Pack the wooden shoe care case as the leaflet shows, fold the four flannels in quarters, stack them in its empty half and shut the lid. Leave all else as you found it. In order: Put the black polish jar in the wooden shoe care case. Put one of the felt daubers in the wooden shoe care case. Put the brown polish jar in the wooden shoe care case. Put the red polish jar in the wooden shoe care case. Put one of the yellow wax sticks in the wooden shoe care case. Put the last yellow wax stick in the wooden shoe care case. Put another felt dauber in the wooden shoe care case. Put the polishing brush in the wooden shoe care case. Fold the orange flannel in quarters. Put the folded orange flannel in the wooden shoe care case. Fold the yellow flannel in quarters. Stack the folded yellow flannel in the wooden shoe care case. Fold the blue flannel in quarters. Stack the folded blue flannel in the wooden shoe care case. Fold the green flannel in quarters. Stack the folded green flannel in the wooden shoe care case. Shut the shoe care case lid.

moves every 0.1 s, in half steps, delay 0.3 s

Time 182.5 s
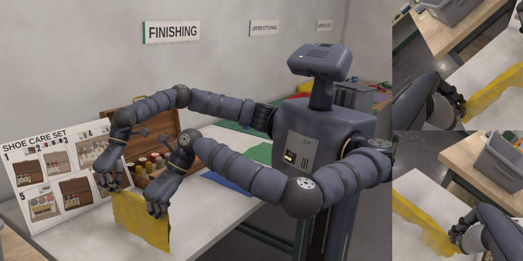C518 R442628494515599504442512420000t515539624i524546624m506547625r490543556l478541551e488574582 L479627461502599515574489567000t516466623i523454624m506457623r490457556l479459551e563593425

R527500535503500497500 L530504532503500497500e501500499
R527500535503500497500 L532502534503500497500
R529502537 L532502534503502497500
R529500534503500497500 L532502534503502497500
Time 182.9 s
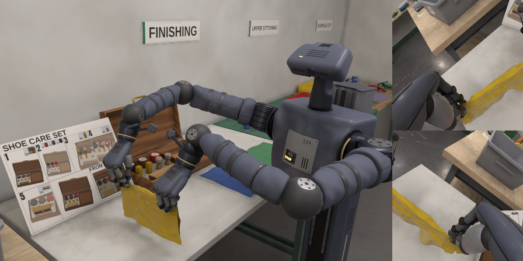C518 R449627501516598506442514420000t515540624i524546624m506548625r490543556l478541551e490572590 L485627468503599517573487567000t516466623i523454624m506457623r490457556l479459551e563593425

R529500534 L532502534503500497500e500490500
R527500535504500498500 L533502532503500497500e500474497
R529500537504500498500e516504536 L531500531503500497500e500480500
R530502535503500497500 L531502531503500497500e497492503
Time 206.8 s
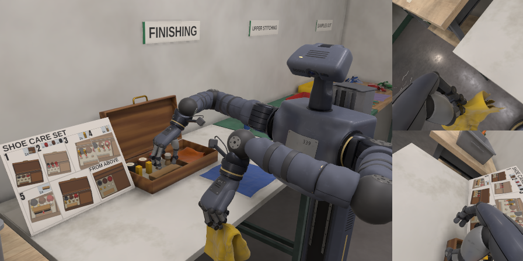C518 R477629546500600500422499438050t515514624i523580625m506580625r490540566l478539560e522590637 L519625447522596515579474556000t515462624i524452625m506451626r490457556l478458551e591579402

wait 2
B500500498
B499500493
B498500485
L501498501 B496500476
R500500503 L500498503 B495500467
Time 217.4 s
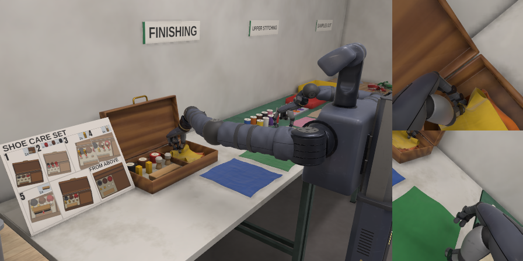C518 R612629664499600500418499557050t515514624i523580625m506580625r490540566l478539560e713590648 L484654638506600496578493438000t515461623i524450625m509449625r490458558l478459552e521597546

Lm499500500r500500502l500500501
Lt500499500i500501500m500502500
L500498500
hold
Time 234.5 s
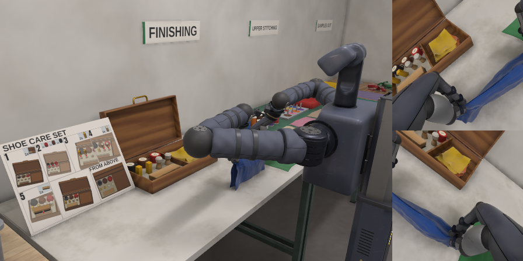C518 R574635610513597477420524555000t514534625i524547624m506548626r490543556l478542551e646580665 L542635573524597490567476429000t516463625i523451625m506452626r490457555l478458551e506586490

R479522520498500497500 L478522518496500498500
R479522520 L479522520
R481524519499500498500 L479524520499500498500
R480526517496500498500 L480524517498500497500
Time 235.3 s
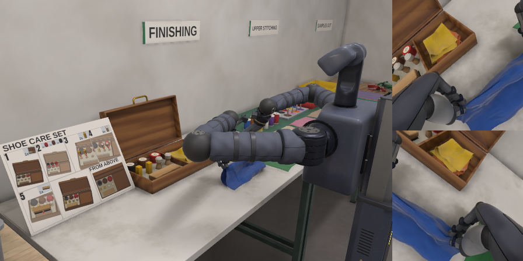C518 R565646618517595474421528554000t514534625i524547624m506548626r490543556l478542551e643586665 L533645581528595487565472430000t516463625i523451625m506452626r490457555l478458551e505591494

R481526519 L480526517
R483524518499500498500 L480526517499500498500
R482526516496500498500 L481524514498500497500e500504512
R482526516496500498500 L481524514498500497500
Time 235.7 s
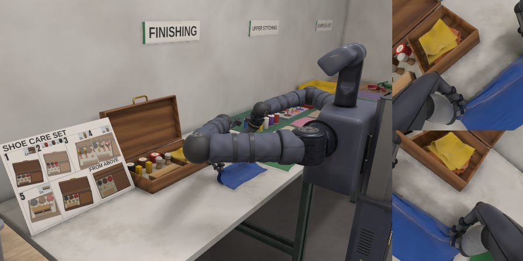C518 R561651621519594473422532554000t514534625i524546624m506548626r490543556l478542551e640588664 L529651584530594485565468431000t516463625i523451625m506452626r490457555l478458551e505593497

R483524515 L481522514
R485518514 L485520514
R488514512 L489514509
R491508508 L491508505
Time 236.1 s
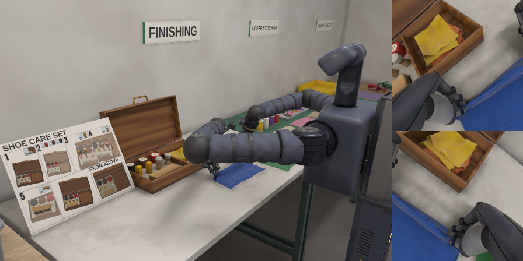C518 R557656625521593470422534553000t514534625i524546624m506548626r490543556l478542551e638592663 L525656588532593483564466431000t516463625i523451625m506452626r490457555l478458551e505595500

R496504505 L495504503
hold
hold
hold
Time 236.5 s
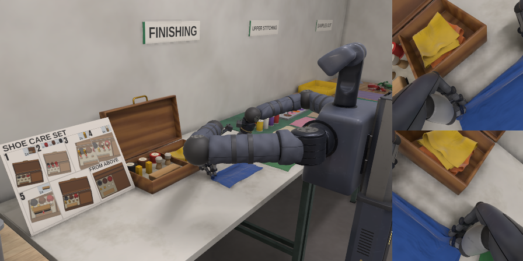C518 R554659627521593471422534553000t514534625i524546624m506548626r490543556l478542551e636593663 L523659590532593484564466431000t516463625i523451625m506452626r490457555l478458551e505597501

Rt505537483i495486493m498485490r500500501l500500501 Lt504465482i496515493m498515490r500501501l500500501
Rt503520493i499502500m499499496r500498503l501498502 Lt501482492i499500499m500501496r500502504
Rt501498499i501514502m500514499r500499505l500499504 Lt500504498i501487500m500485499r500502507l500501504
Rt501490500i501515500m500520500r500499505l500498505 Lt499513500i501482500m500483500r500502508l501502505
Rt501485500i500519499m500518500r500499504 L500500500t498517501i500483499m500481501r500501504
Rt500490500i500512499m500509500r500500502l501500502 Lt499511501i500490500m500490501r500500502
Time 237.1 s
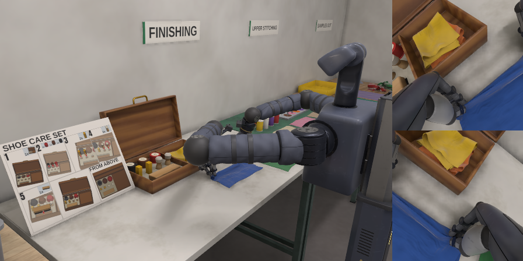C518 R554659627520593471422534553000t514535625i523548625m506549625r490542557l478541552e636593663 L522659590532593484564466431000t516462624i523450626m506451625r490458557l478458552e505597502

Rt500497500i500507500m500505501r500500502l501500502 Lt500503500r500500502l500500502
Rr500500502
Ri500500501m500503502r500500502l500500502 Ll500500502
Rr500500502 Lm500497501
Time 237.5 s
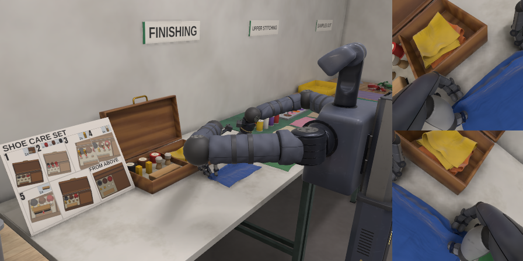C518 R555659627520593471422534553028t515525624i524568625m506568624r490541562l478539557e637593663 L522659590532593484564466431028t515475624i523432625m506433625r490460564l479460556e505597501

Ri500499500
Rr500499501 L500500500i501499500
R500500500m501504502l501499501 L498500501l501501501
R498498501 L498498501
R498496501 L498496501i500501500m500497501
R498496501 L498494501m500498501
R498496501 L497494502
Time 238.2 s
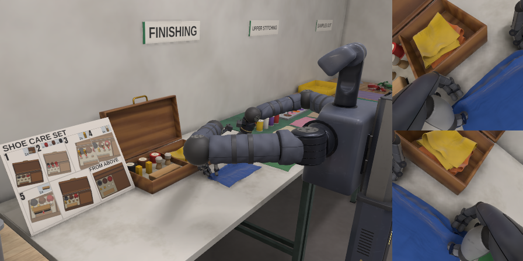C518 R555659627520593471422534553028t515525624i524568625m506568625r490540566l478539559e637593663 L522659590532593484564466431029t515475624i524431625m506432625r490460566l478460559e505597501

Rm500501500 L498496501m500502500
Rm499499499
Rm499498499
Rm500498499
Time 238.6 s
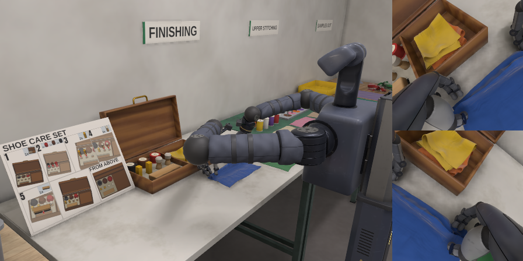C518 R554658627521593471422534553029t515525624i524568625m507571627r490540566l479539560e636593663 L522658590532593484564466431030t515475624i524432625m506429626r490460566l479461560e505596502

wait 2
R498486501504500502500 L498486501502500503500
R498470501507500508500 L497470502507500508500
R498462504508500509500 L497462502508500509500
R498464504508500509500e508476502 L499464503508500509500
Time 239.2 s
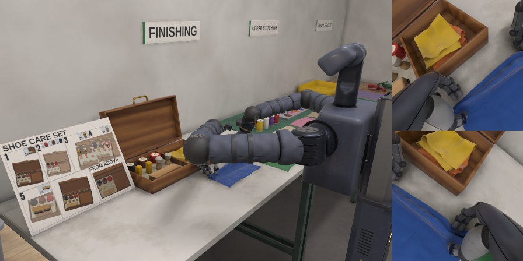C518 R554658627521593471422534553028t515525624i524568625m507569625r490540566l479539560e636593663 L522658590532593484564466431029t515475624i524432625m506431626r490460566l479461560e505596502

R498464504508500509500 L498464504508500509500
R497466502507500508500 L497466502508500509500e499484491
R498478501505500504500 L498478501e500486496
Le500492500
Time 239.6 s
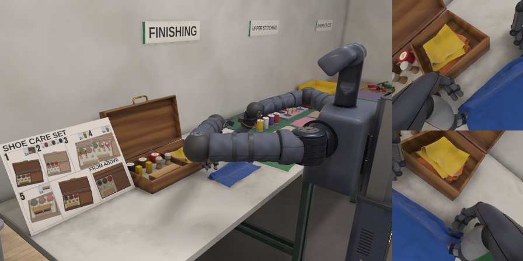C518 R553651628515596476420526555028t515525624i524568625m507569625r490540566l479539560e638589663 L521651591526596489566474430029t515475624i524432625m506431626r490460566l479461560e505594500

hold
hold
R511504498500504504500t500496500i500505500m500504500
R523506495500506512500t500493500i500508500m500506500
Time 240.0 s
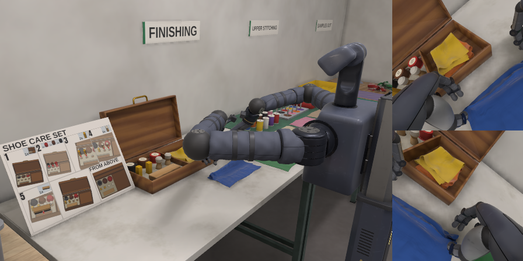C518 R553646629511597479419521555028t515525624i524568625m507569625r490540566l479539560e639586664 L521646591522597492567479429029t515475624i524432625m506431626r490460566l479461560e505591499

R535510493500510519500
R546514491500512523500i500503500
R549518489500514523500
R548520487500512523500
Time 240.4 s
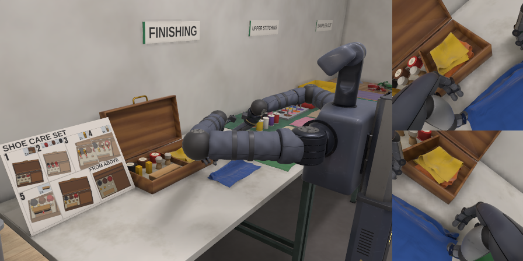C518 R555647628507598479420518557036t515522624i524572625m507572625r490540566l479539560e642587664 L520646591522597492567479429029t515475624i524432625m506431626r490460566l479461560e505591499

R543524486499510522500
R539528483500506516500
R532528483501504513500
R527526486502502511500
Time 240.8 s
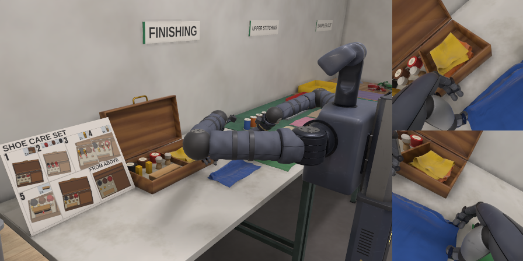C518 R564651626489597480424504564042t515518624i524575625m507575625r490540566l479539560e654592666 L521646591522597492567479429029t515475624i524432625m506431626r490460566l479461560e505591499

R521520488501502509500
R515514491500502507500
hold
hold
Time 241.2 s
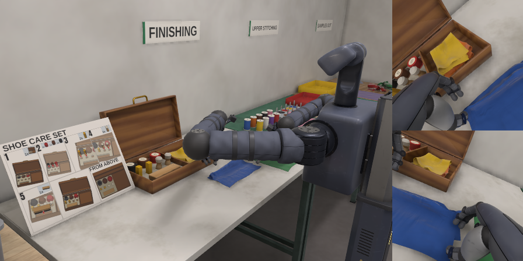C518 R570656623477596481426496567042t515518624i524575625m507575625r490540566l479539560e662599666 L520646591522597492567479429029t515475624i524432625m506431626r490460566l479461560e505591499

R500500500
hold
hold
R502504499
R503508501
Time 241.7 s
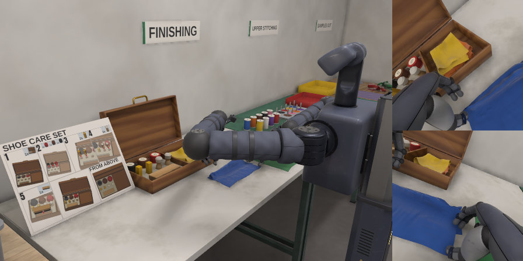C518 R572658622474595481427493568042t515518624i524575625m507575625r490540566l479539560e664601666 L520646591522597492567479429029t515475624i524432625m506431626r490460566l479461560e505591499

hold
R501504502
R501504502
hold
R500502500
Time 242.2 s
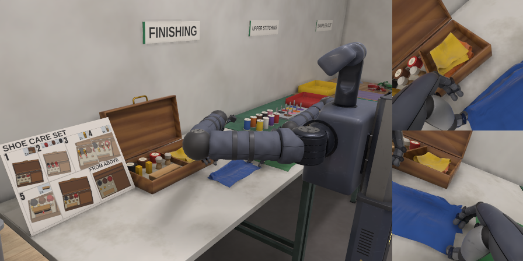C518 R573659622474595481427493568042t515518624i524575625m507575625r490540566l479539560e665601666 L520646591522597492567479429029t515475624i524432625m506431626r490460566l479461560e505591499

R500502500
R500502500
hold
R500504500
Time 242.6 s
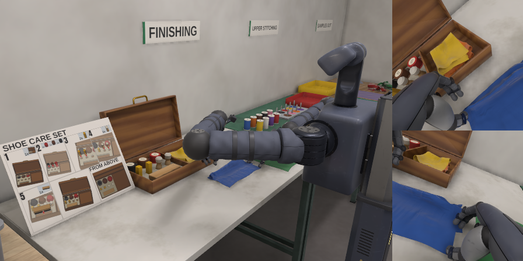C518 R573660622474595481427493568042t515518624i524575625m507575625r490540566l479539560e665602666 L521646591522597492567479429029t515475624i524432625m506431626r490460566l479461560e505591499

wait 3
R498506501499500498500
R498506501497500495500
R498506501497500495500
R498506501498500497500m499501500
hold
hold
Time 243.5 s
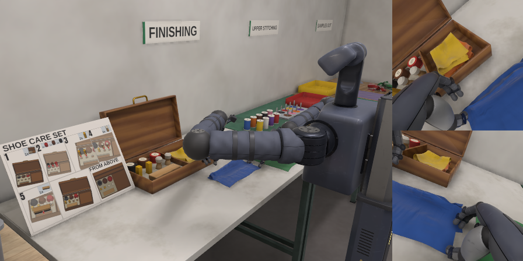C518 R573660622476595480427496568042t515518624i524575625m507575625r490540566l479539560e665601666 L521646591522597492567479429029t515475624i524432625m506431626r490460566l479461560e505591499

Rm499502501
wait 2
R502506499t500508500i500492500m500493501
R505506497t500512500i500489500m500490501
R508508493t500512500i500488500m500489501
R508508493t500511500i500488500m500489500
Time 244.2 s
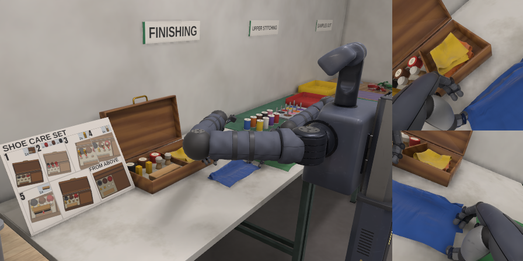C518 R572660622477595479426497568042t515518624i524575625m506575624r490540566l479539560e664601666 L521646591522597492567479429029t515475624i524432625m506431626r490460566l479461560e505591499

R508508493t500505499i499497500m500498500
R509508495t502518494i498491497m499491497r500500498l500501498
R509508495t504531486i497485494m499485494r500500497l501500497
R508506493t504531484i498483493m499484493r500500497l501500497
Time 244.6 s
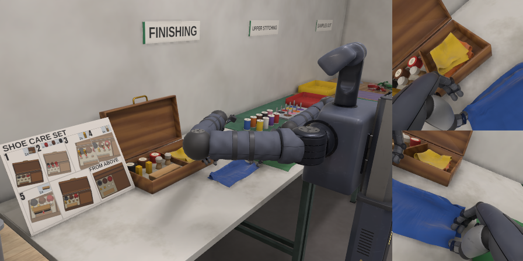C518 R573660621476595480427496568014t515532624i524560626m506562625r490540566l479539560e664601666 L521646591522597492567479429029t515475624i524432625m506431626r490460566l479461560e505591499

R506504494t503523488r500500497l501500497
R504504495t502516493i498488496m500496499r500500497
R505504497t501507497i497492497m500499501r500500497l500500498
R507506496t500503499i498493498m500501502r500500497l500500498
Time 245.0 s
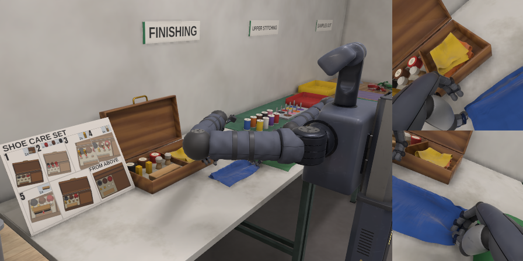C518 R575661620477595479427497568000t516547619i524556624m506551620r490540563l479539557e665602666 L521646591522597492567479429029t515475624i524432625m506431626r490460566l479461560e505591499

R506506494t501504499i498492498m500499501l500501498
R506508494r500501497l500501498
R506508494t501506498l500501498
hold
